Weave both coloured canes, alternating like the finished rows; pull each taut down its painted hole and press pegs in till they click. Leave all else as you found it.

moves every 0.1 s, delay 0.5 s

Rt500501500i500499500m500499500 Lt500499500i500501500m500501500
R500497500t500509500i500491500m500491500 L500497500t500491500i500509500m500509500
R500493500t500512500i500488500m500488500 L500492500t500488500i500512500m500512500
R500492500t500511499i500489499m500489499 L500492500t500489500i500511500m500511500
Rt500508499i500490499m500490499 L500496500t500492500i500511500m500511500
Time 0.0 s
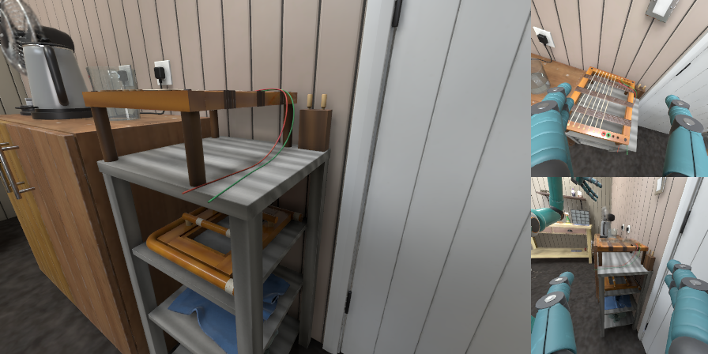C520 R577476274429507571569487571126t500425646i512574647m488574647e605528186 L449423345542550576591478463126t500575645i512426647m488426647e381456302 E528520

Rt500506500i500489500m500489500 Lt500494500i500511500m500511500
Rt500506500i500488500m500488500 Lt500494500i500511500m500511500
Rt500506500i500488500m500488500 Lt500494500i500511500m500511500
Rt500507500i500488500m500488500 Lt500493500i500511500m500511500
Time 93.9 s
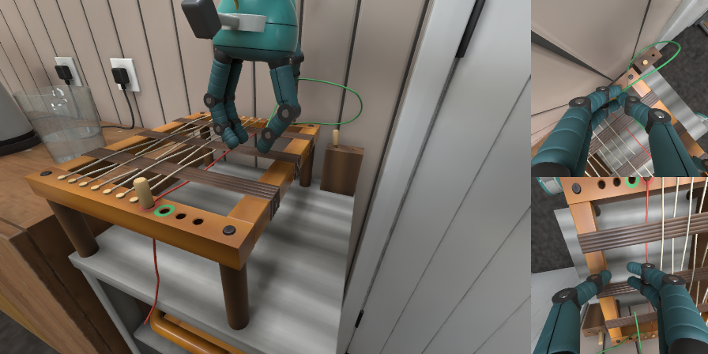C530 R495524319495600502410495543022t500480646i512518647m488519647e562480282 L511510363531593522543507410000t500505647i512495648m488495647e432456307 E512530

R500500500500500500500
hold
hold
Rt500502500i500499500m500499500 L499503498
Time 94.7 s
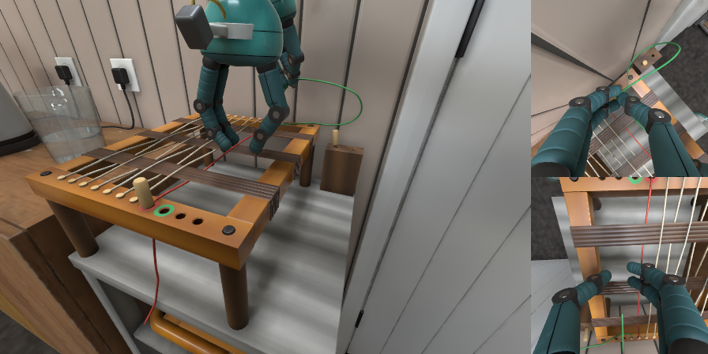C530 R494525320496600502407496537021t500480646i512518647m488519647e560479282 L511510363531593522543507410000t500505647i512495648m488495647e432456307 E512530

Rt500501500i500499500m500499500 L492516484498500499500
Rt500502500i500499500m500499500 L492514484498500499500
L492514483497500499500
Rt500500501i500501500m500500501 L491514483497500499500
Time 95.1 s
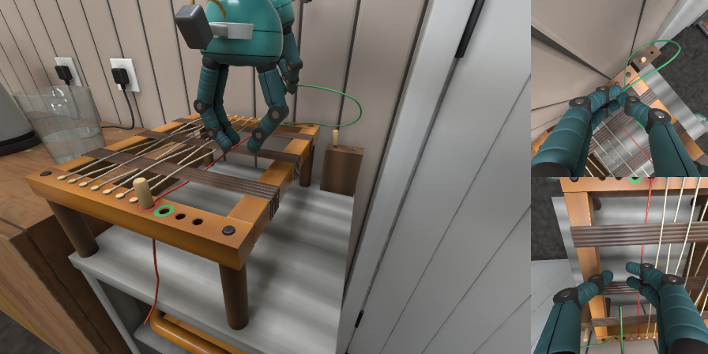C530 R494524320496600503407495537017t500483645i512517646m488517646e560479282 L509514360532593520544505410000t500505647i512495648m488495647e429457307 E512530

Rt500502500i500499500m500499500 L491514482497500500500
R500500500500500499500t500501500i500501500m500500501 L492513483495500501500
R500500500499500498500t500499500i500499501m500499500 L493513483492500502500
R499501501499500496500 L494513485489500505500
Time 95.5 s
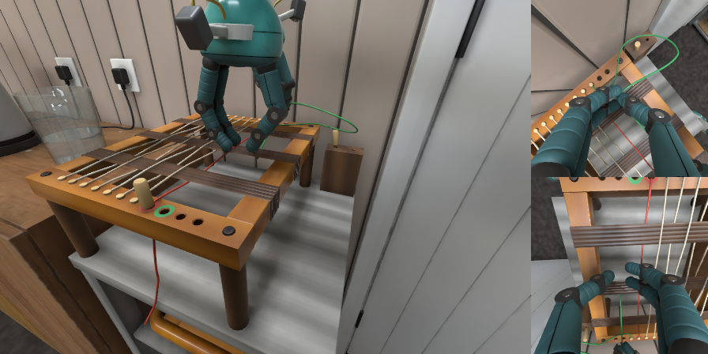C530 R494525320496600502407495537013t500485645i512516646m488515646e560479282 L506521352534593517544500410000t500505647i512495648m488495647e423460306 E512530

R499503501499500495500 L495513487487500507500
R499503501499500496500i500499500 L496512489484499509500
R500503501499500497500 L497510491483499510500
L499507493483500510500
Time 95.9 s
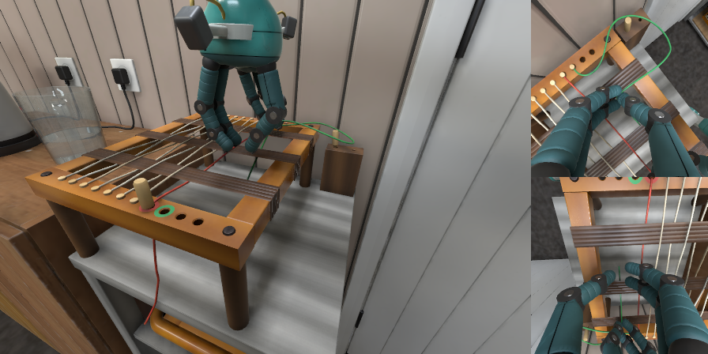C530 R494525320498600502407497537013t500486645i512516646m488515647e559479282 L503527345532594511544495411000t500505647i512495648m488495647e419462305 E512530

L499505494484500509500
R500500500 L499503496488500506500
L499502497493500504500
L499501499497500502500
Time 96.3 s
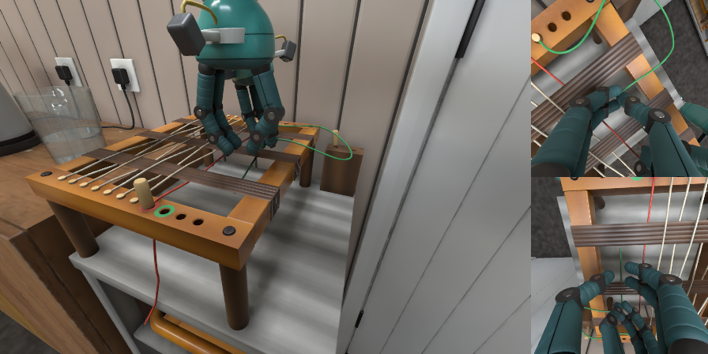C530 R493526320503600500407503537013t500484645i512515647m488515647e555478283 L500532340521597489547481414000t500505647i512495648m488495647e427465306 E512530

L500501500499500501500
L500501500
hold
hold
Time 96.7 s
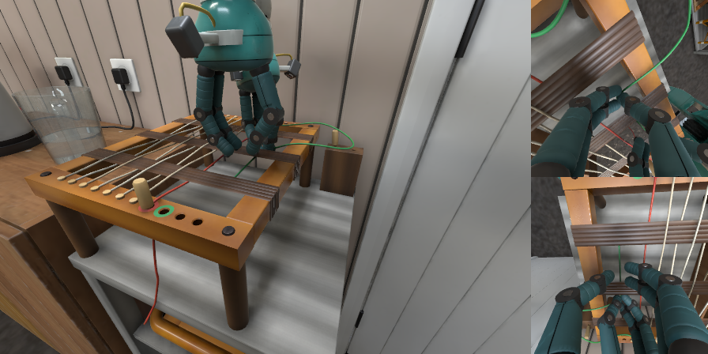C530 R493526320504600500407504537013t500484645i512515647m488515647e555478283 L500533337511595471549470419000t500505647i512495648m488495647e436467307 E512530

hold
hold
hold
R499502498501500501500
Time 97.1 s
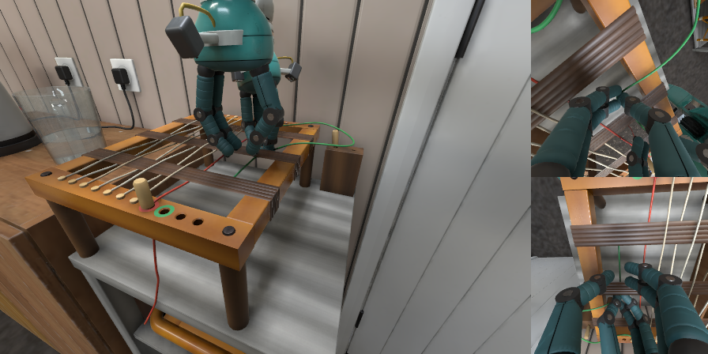C530 R493526320504600500407503537013t500484645i512515647m488515647e555478283 L500533337511595471549469419000t500505647i512495648m488495647e437468308 E512530

R499505497
R499509495502500502500
R498511494502500502500
R498513495
R499512498501500501500
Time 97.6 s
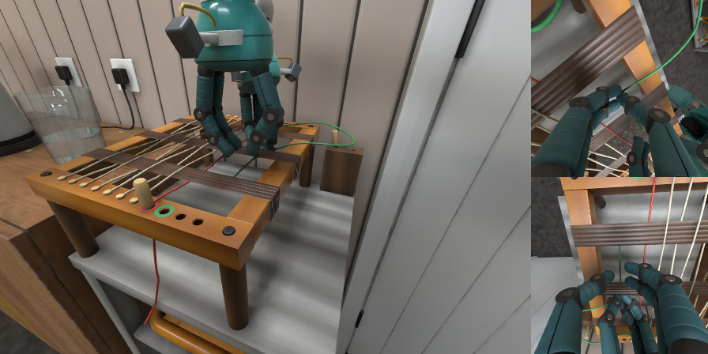C530 R493526320504600500407503537013t500484645i512515647m488515647e555478283 L500533338511595471549469419000t500505647i512495648m488495647e437468308 E512530

R499510499
R500506500
hold
hold
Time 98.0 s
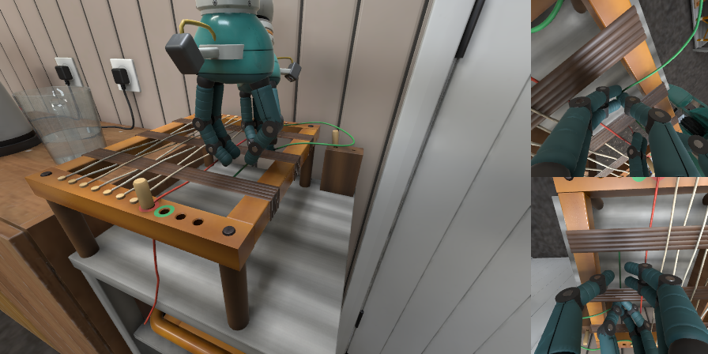C530 R493530318501600503407500537013t500484645i512515647m488515647e558482282 L500533338511595471550469419000t500505647i512495648m488495647e437468308 E512530

hold
Rt500505500i500495500m500495500
hold
Rt500505500i500495500m500495500
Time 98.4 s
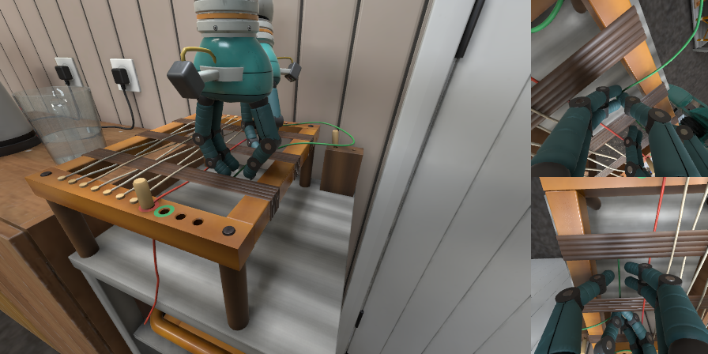C530 R492534318501600504407499537013t500484645i512515647m488515647e558483281 L500533338511595471549469419000t500505647i512495648m488495647e437467307 E512530

Rt500505500i500494500m500495500
Rt500505500i500494500m500495500
Rt500505500i500494500m500495500
Rt500505500i500494500m500494500
Rt500506499i500494499m500493499
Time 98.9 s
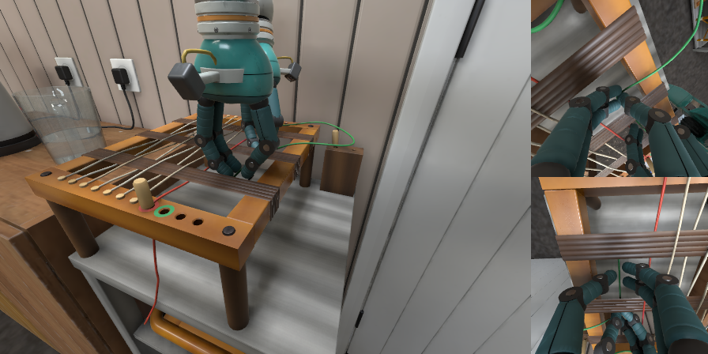C530 R492534318501600504407499537003t500489645i512510647m488510647e558483281 L500533338511595471550469419000t500505647i512495648m488495647e437468308 E512530

Rt500504498i500496498m500497498
Rt500507497i500494497m500494497
hold
hold
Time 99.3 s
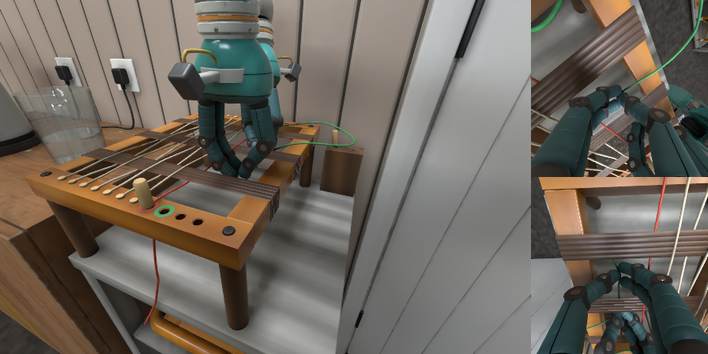C530 R492534318501600504407499537000t500492646i512506648m488507648e558483281 L500533338511595471549469419000t500505647i512495648m488495647e437468308 E512530

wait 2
L500499500t500495497i500505497m500503498
L501498500t500502498i500499498m500498499
L502497501t500508499i500492499m500492500
L502495502t500510499i500490499m500490500
R500497500 L500490503t500510500i500490500m500491500
R500493501 L499484504499499501500t500505500i500495500m500496500
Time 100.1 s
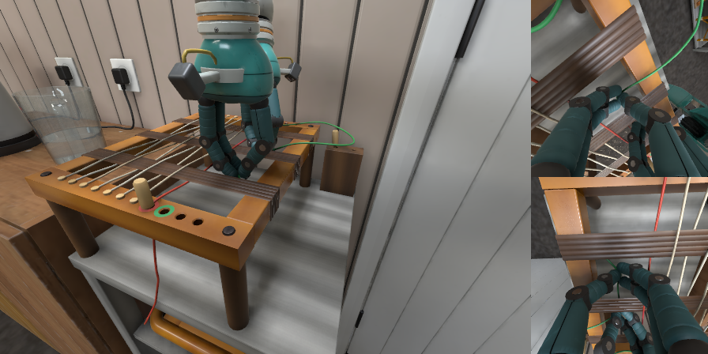C530 R492534318501600504407499537000t500493646i512504647m488506647e558483281 L500533337511595471550469419000t500505647i512495648m488495647e437467307 E512530

R500487501 L498480505498495502500t500501500
R501483500 L497478504497489503500
R501479497 L494478503494477506500
R499478492500499501500 L491478501491466509500
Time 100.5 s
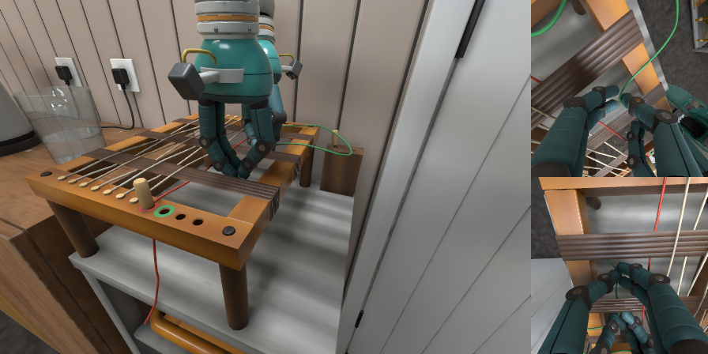C530 R492533318501600504407499537000t500493646i512504647m488505647e558483281 L500531338511595471550469419011t500515645i512487646m488486647e437466308 E512530

R497479485499498503500 L490479498488458512500
R496483478498498504500e512490502 L489481494486455515500e491487499
R495488473498496507500e517490501 L490486489485454517500e487487499
R494491471498495509500e519499499 L490490484484454518500
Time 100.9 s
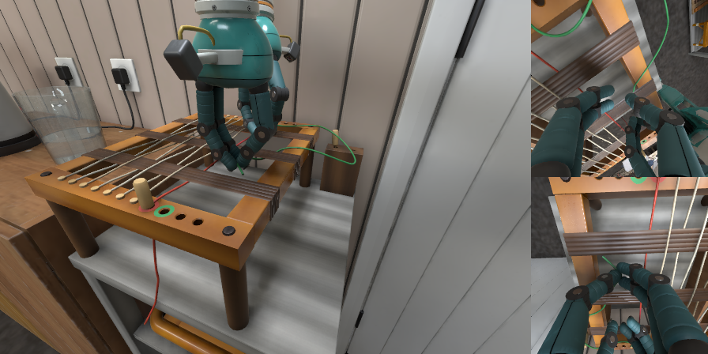C530 R493526317500600504407499537000t500494646i512504647m488505647e558480282 L499522340512594468565468431014t500516646i512485646m488485647e438462308 E512530

R493493469498495511500 L490494480484454519500
R493493469497495511500 L490496478483456519500
R493493468497495511500 L490497477482456521500
R493494469498495510500 L490497477481457522500
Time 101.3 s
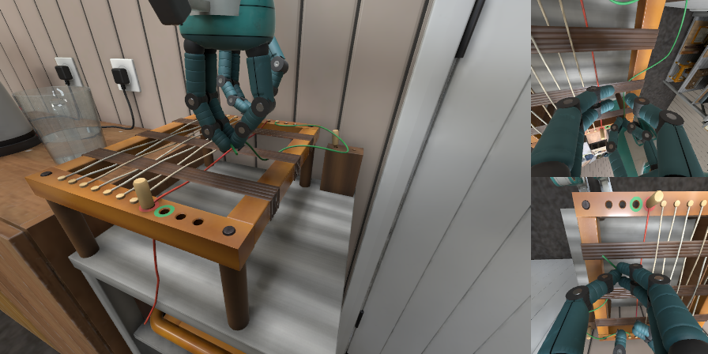C530 R491519309494600502406493533000t500494646i512504647m488505647e563476283 L495514337517590460597477491014t500516646i512485646m488485647e433457307 E512530

R493494469499494510500 L490496477481458523500e482488494
R493493469499494511500 L490497477480459524500
R494493469498495511500 L490496477480460525500
R494494470498495510500 L490497477479461526500
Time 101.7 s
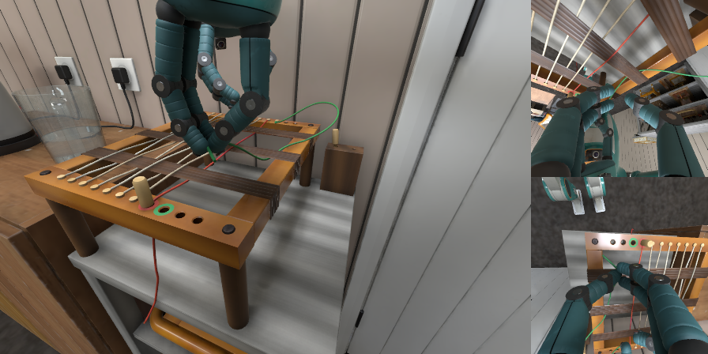C530 R487515295478597498406479527000t500494646i512504647m488505647e570480281 L490511328523584451583510555014t500516646i512485646m488485647e424454306 E512530

R494495475499496509500 L490497478479462527500
R495496480499497507500 L490498478478463528500
R498498488499498504500 L492500479478465528500e491490494
R499499495500499502500 L495504479478466528500e496490496
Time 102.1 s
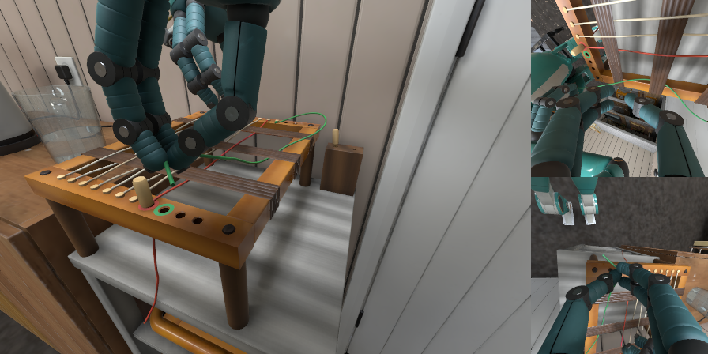C530 R484513284465594495408466520000t500494646i512504647m488505647e575486279 L487510318527578444536546581014t500516646i512485646m488485647e416449303 E512530

L499509481478468527500
R500500500 L501511483479471526500
L501509488485480520500
L501506492490487513500
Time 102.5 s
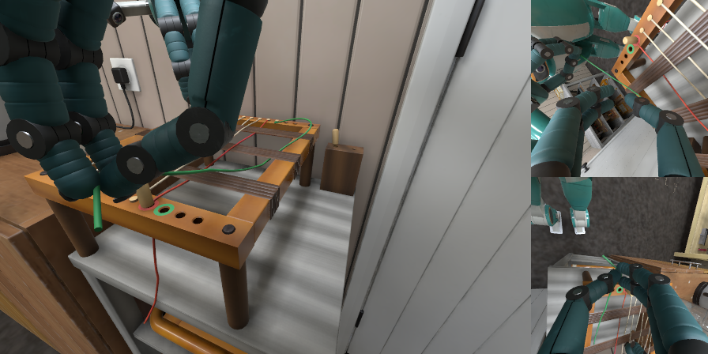C530 R482511274455589492412456516000t500494646i512504647m488505647e576490277 L483509309532570436469571563014t500516646i512485646m488485647e411445300 E512530

L501503496495493506500
L500502498498497503500
L500501500
hold
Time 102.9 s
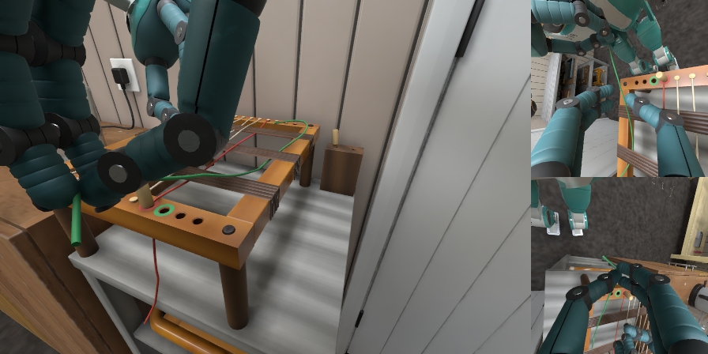C530 R482511273454588492412455515000t500494646i512504647m488505647e577491277 L483512301536562431424563517014t500516646i512485646m488485647e410443299 E512530

hold
hold
L501501498499500500500
L502502496
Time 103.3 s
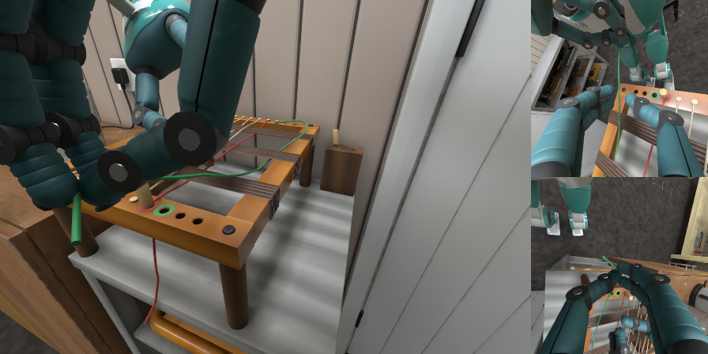C530 R482511273454588492412455515000t500494646i512504647m488505647e576491277 L483514299537561430418556505014t500516646i512485646m488485647e411443299 E512530

L503504492498500501500
L504506490497500501500
L505507488497499501500
L505507488498499501500
L504507489
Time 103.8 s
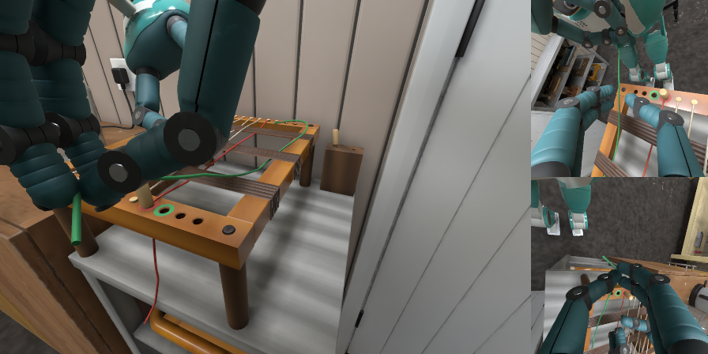C530 R482511273454588492412455515000t500494646i512504647m488505647e576491277 L483514299537561430418557505014t500516646i512485646m488485647e411444300 E512530

L504507491499500500500
L503505494
L502503497
L501501498
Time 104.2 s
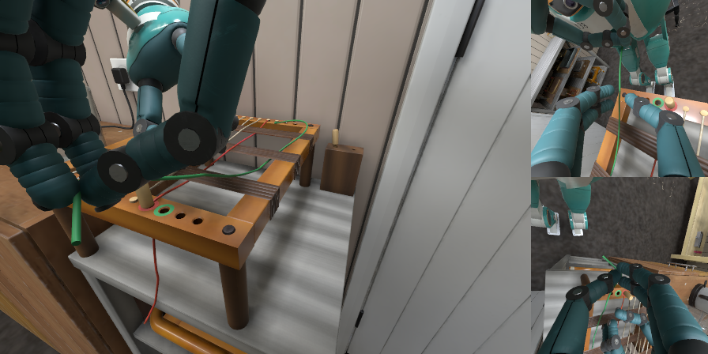C530 R482511273454588492412455515000t500494646i512504647m488505647e576491277 L485516294537558428417555502014t500516646i512485646m488485647e412445300 E512530

hold
hold
hold
Lt500495500i500505500m500505500
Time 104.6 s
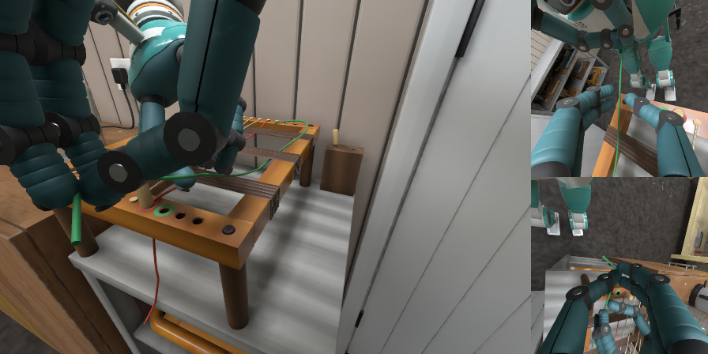C530 R482511273454588492412455515000t500494646i512504647m488505647e576491277 L487519291537558427417555502014t500516646i512485646m488485647e412446301 E512530

hold
Lt500495500i500505500m500506500
Lt500495500i500505500m500506500
Lt500495500i500505500m500506500
Lt500495500i500505500m500506500
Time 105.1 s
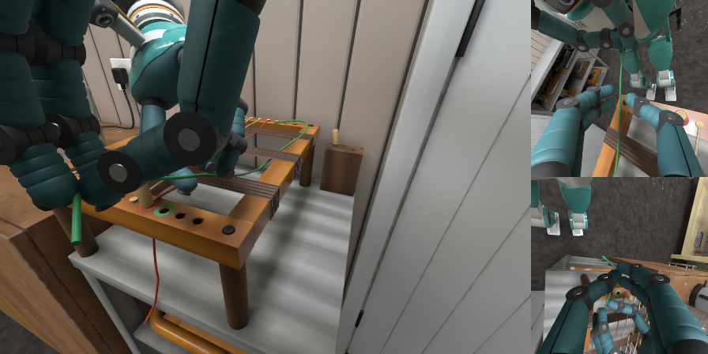C530 R482511273454588492412455515000t500494646i512504647m488505647e576491277 L487519291537558427417555502010t500514646i512487647m488487647e412446301 E512530

Lt500495500i500505500m500506500
Lt500494499i500506499m500506499
Lt500494499i500506499
Lt500494497i500504498m500506497
